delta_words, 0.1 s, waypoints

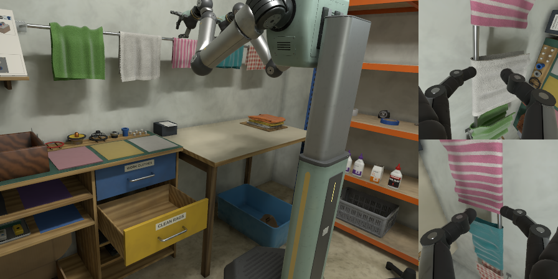R 14 -119 1767, -57 50 65, -32 -87 38, 33, tips 0 -26 144, 23 102 129, 0 25 147, -23 103 129. L -168 -112 1610, -57 50 65, 33 87 -38, 34, tips 0 27 145, 23 -103 129, 0 -25 146, -23 -102 129. Base. Camera 1286, 2 29 96, 100 -6 0

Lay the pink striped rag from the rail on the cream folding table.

R right 0 tipaway 0 open 1t500500501i500500500m500499500r500500500 L right 0 tipaway 0 open 1t500500500i500500500m500499500r500500501 B525439504
